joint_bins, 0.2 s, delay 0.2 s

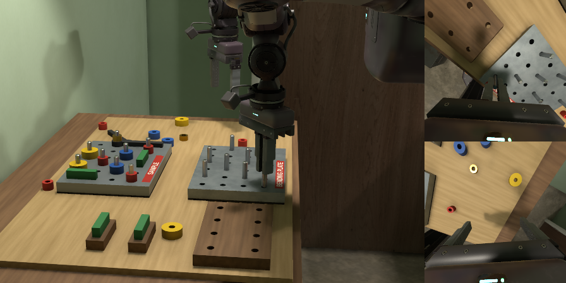R joints 121 61 -134 108 -70 8 -77, 444 -334 119, 0 0 -100, 50 -87 0, 110. L joints 98 32 -113 128 -71 -6 42, 325 99 79, 0 0 -100, 63 -78 0, 8. Torso joints 777. Base. Camera 297 1242 523, 11 -94 -33, -99 -11 0

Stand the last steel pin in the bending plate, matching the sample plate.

128 128 128 128 128 128 128 255 125 127 126 125 130 124 126 0 128 128 128 128
